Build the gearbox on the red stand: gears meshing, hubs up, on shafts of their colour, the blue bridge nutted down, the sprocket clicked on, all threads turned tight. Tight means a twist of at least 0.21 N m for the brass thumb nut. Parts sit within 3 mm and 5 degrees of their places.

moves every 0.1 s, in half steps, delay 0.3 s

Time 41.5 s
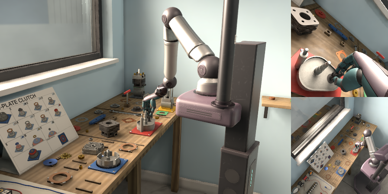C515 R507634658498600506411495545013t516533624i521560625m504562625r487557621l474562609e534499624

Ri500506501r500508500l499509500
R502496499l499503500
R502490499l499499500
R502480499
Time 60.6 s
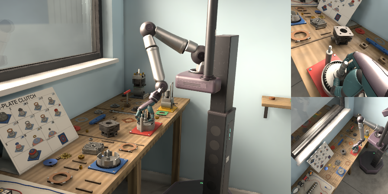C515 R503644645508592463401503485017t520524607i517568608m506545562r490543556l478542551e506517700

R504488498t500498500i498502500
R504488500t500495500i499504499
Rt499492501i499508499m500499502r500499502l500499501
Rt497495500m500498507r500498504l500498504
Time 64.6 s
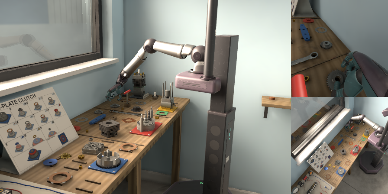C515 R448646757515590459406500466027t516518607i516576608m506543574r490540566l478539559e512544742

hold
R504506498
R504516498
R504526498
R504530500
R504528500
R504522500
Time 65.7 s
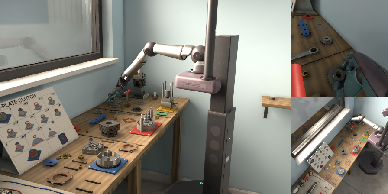C515 R448653757515590459406500466027t516518607i516576608m506543574r490540566l478539559e512551743

hold
Rt501505500i501495500
hold
Ri501495500
Rt500502500i500495500
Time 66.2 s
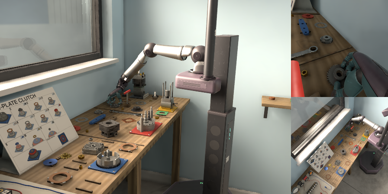C515 R448653757515590459406500466026t516518607i516576608m506543574r490540566l478539559e512551743

Ri501495500
Rt499498500i500499500
Rt500505498i501493497m500500498r500500499l501500499
Rt501514495i503486492m500500497r500500497l501500497
Rt502520493i504480489m500500497
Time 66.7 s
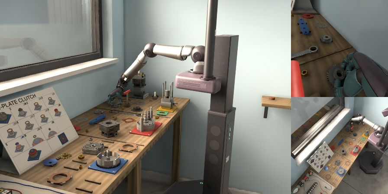C515 R448654757515590459406500466018t517523607i517569608m506543574r490540566l478539559e512551743

Rm500500497r500500497
R502494499t502522492i503478489m500500497r500500497l500500498
R502486499t502522491i502478488m500500497l500500498
R503470501m500500497r500500497l500500498
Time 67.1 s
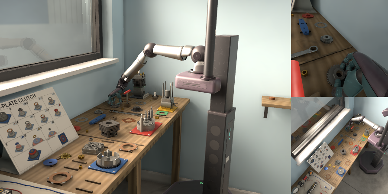C515 R448654757515590459406500466017t517524606i519567607m506543572r490540564l479540557e512551743

R503448501t503522490m500500497r500500497l500501498
R503420501
R502390499m500500497r500501497l500501498e505414488
R502370499e511402487
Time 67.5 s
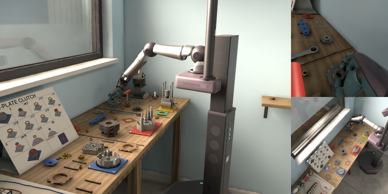C515 R448652757515590459406500466016t516524607i519567608m506543568r491540561l479540555e512549743

R502366499
R510384486500500500500t504522490m500501498r499501499l500501498
R522410464
R535438432
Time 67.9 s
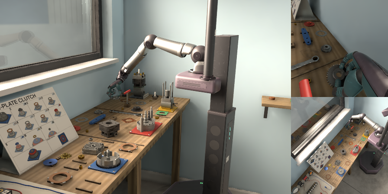C515 R448635757515590459406500466016t516524607i520567609m506543565r491541557l479541552e513535741

R548458403500502500500m500501499r500502499
R560476381
R566490371500504500500e526416446
R568500370e527430452
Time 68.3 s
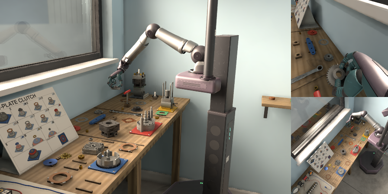C515 R452617749515590459406500466016t516524607i520567609m506544563r490542556l478542551e517514732

R568502370499504498500e527440457
R568504370499504498500
R568504370500504500500
R569506369500504500500
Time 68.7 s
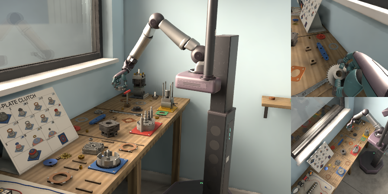C515 R463616726513590459405500468017t516524607i520567609m506545562r490543556l478542550e522500723

R569506369500504500500t505522490
R568504370500504500500
R568504370500504500500
R568504370499504498500
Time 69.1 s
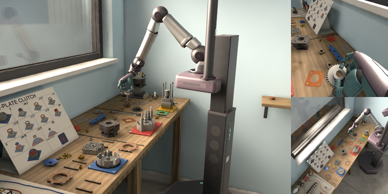C515 R473617706512590458404500471017t516524607i520567609m506545562r490543556l478542550e525493717

R568506370499504498500
R568506370e496492423
R568506370500504500500
R565506378
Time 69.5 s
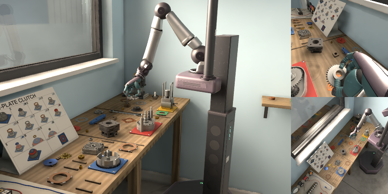C515 R484618682511590458404500473017t517524607i520567609m506545562r490543556l478542550e528489710

R556506392
R545508418
R532510440
R522512464
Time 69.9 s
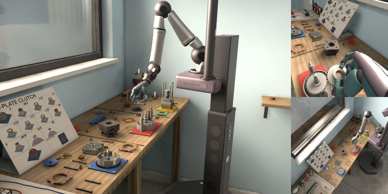C515 R496620659511590458403500475017t517524607i520567608m506545562r490543556l478542550e527488695

R512512480
R506508490
R503504496
hold
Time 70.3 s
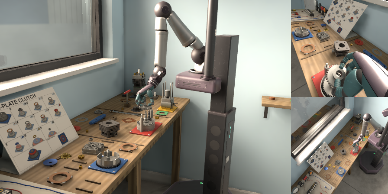C515 R503622646511590458403500476017t517524607i520567609m506545562r490543556l478542550e526490683

hold
Rt505522489
R503496501500502500500
hold
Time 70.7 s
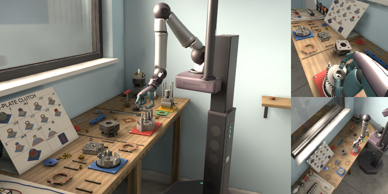C515 R503623645511590458403500476017t517524607i520567608m506545562r490543556l478542550e525491683

hold
R503498501
R502498504
R500500504504500500500
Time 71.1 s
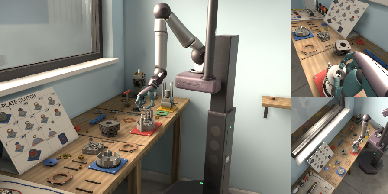C515 R503623645511590458403500476017t519524607i520567609m506545562r490543556l478542550e525491682

R501502506506500499500
R502502504
R502508504
R501516502
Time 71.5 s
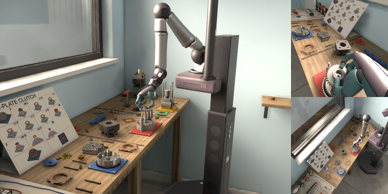C515 R503624645511590458403501477017t520524607i519567609m506545562r490543556l478542550e525491682

R503528501
R503538501
R503542501e466546477
R503538501e472542476
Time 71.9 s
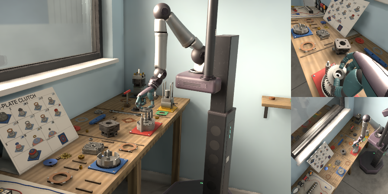C515 R502625646511591460403502477017t520524607i519567609m506545562r490543556l478542550e524492681

R503530501e479532482
R503520501e485524492
R503514501
R503514501
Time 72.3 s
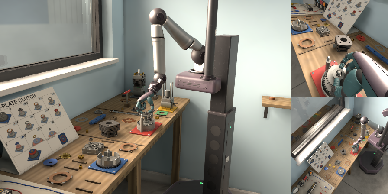C515 R503633646511591460403502476017t520524607i519567609m506545562r490543556l478542550e518499678

R503516501
R503518501
R503514501
R503510501
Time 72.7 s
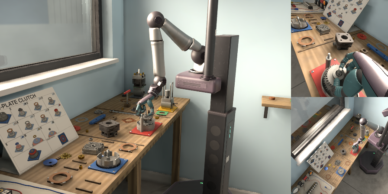C515 R502636646511591460403502477017t520524607i519567609m506545562r490543556l478542550e516503677

R503506501
hold
hold
hold
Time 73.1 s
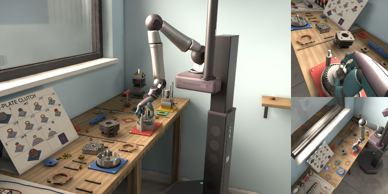C515 R503640646511591460403502477017t520524607i519567609m506545562r490543556l478542550e514506676

Rt501512496i501488495
R503498501t499500500i500499500
Rt500498500i500502500
Rt500495500i500504500
Rt499492500i499509499m500499503r500499502l500499501
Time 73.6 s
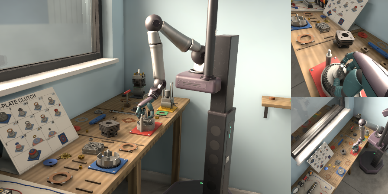C515 R502640646511591460403501477017t520524607i520567609m506545562r490543556l478542550e513507676

Rt497493499i497508499m500499506r500496504l501498505
Rt497498499i497504499m500500507r500499505l500499504
R503496501m500500506r500499503l501498504
R503486501m500500506r500501505l500499504
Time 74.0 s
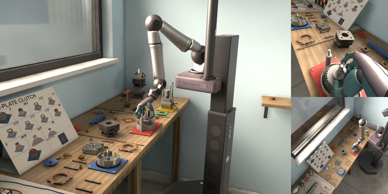C515 R503640646511591460403502477026t519518607i519574608m506544564r490543557l478541551e513507676

R503470501l501499504
R502440499l500500504
R501412502501500502500m500500501r500500502
R494388510503506505500
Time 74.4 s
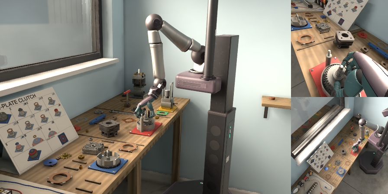C515 R503639646511591460403502477028t516517606i516576608m506544572r490541562l478539557e514506676

R482382523505512509500r500499501
R460394548509522513500m500500501r500499501
R439414573512528519500e586436514
R423442594515534524500e554466499
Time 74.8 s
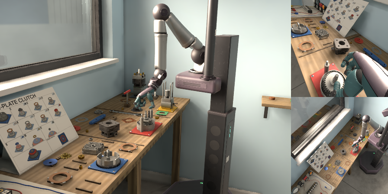C515 R501620647507592461402499480027t516517606i516576608m506544574r490541565l478539560e529487682

R415462605515538528500e519490485
R415482614516544530500
R417494618516548530500
R422506622516552530500
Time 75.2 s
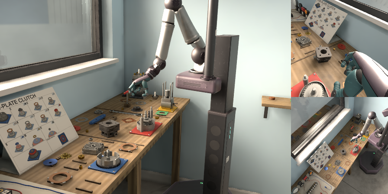C515 R490609660491594468401489495027t516517606i516576608m506544574r490540566l478539560e540479684

R425514625516556530500
R430520629513558529500
R436524633509560529500e424576472
R442526636504560525500e427576486
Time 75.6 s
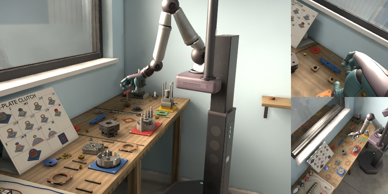C515 R474608681467593482407471522027t516517606i516576608m506544575r490540566l478539560e536482680

R446528639499558523500e433572501
R450528639494558519500
R457528642492556515500
R464528643489554510500
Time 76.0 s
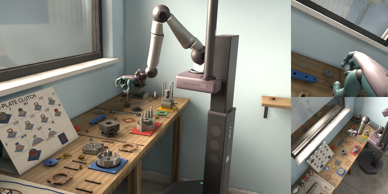C515 R461612705450586501426456551027t516517606i516576608m506544575r490540566l478539560e524494676

R469526645487552505500
R475526646484550499500
R480524648482548496500
R485522650484544490500
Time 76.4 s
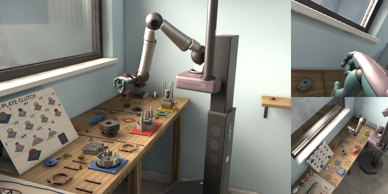C515 R452617734446583516455455577027t516517606i516576608m506544575r490540566l478539560e513506684

R492520649484540486500
R498518639484534481500
R504516624485528481500
R505514613487522480500e482540534
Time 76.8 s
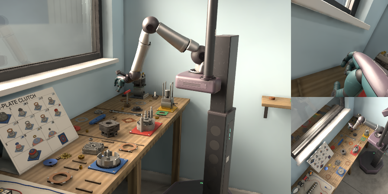C515 R449622761455587521477466591027t516517606i516576608m506544575r490540566l478539560e509511694

R506514607487516480500e493526573
R509514608487512480500e516504631
R516518618486508478500e538500672
R524520632484506474500e558512693
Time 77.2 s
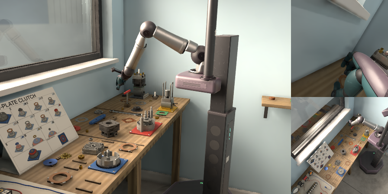C515 R449625780468593519487475596027t516517606i516576608m506544575r490540566l478539560e506516698

R529524643482502473500
R536532646483500475500
R538542638483498480500
R539554622485498483500
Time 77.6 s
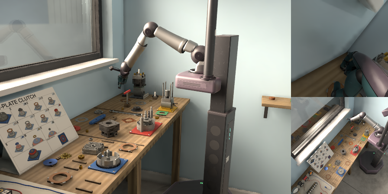C515 R452629801483598512489486598027t516517606i516576608m506544575r490540566l478539560e511517725

R532556592490498489500
R522552559495498494500
R513540529
R506528511
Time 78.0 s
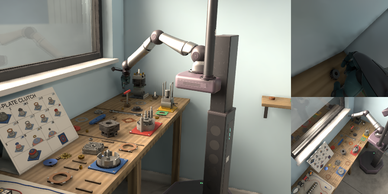C515 R458638825495600501488498599027t516517606i516576608m506544575r490540566l478539560e523531753

R504518503
hold
hold
hold
